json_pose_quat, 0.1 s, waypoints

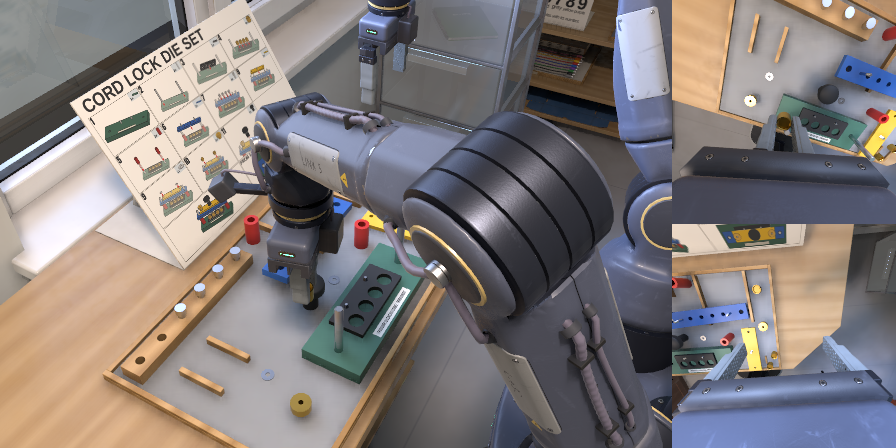R 522 -306 212, 0 0 -100, 0 -100 0, 110. L 433 110 159, 0 0 -100, 25 -97 0, 21. Base. Camera 147 561 740, 35 -65 -67, -88 -47 0
{"right": {"position": [0.522, -0.306, 0.212], "rotation": [0.000, 1.000, 0.000, -0.001], "gripper": 0.110}, "left": {"position": [0.433, 0.110, 0.159], "rotation": [0.000, -0.992, -0.125, 0.000], "gripper": 0.021}, "base": [0.000, 0.000, 0.000]}

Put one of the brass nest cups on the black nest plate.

{"right": {"position": [0.523, -0.306, 0.212]}, "left": {"position": [0.402, 0.064, 0.147], "rotation": [-0.001, -0.991, -0.133, -0.001], "gripper": 0.000}}
